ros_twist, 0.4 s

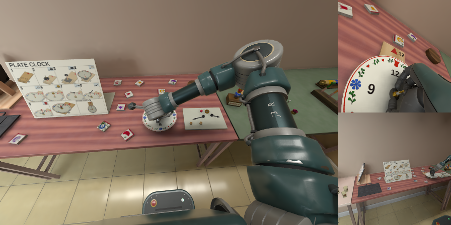R 502 14 31, 0 1 -100, 97 -26 0, 11, tips 17 28 107, 18 64 107, 6 44 65, -10 42 58, -22 42 52. Base. Head -5 52. Camera 129 -8 542, 62 -5 -79, -8 -100 0

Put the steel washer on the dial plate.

twist: {linear: {x: -0.002, y: -0.001, z: 0.044}, angular: {x: 0.00, y: 0.00, z: 0.00}}
gripper: {position: 0.019}
thumb: {thumb_x: -0.003, thumb_y: -0.007, thumb_z: 0.000}
index: {index_x: -0.002, index_y: 0.009, index_z: 0.000}
middle: {middle_x: 0.000, middle_y: 0.000, middle_z: 0.015}
ring: {ring_x: 0.000, ring_y: -0.004, ring_z: 0.006}
little: {little_x: -0.001, little_y: 0.002, little_z: 0.006}
cmd_vel: {linear: {x: 0.000, y: 0.000}, angular: {z: 0.000}}
head: {pan: 0.00, tilt: 0.00}
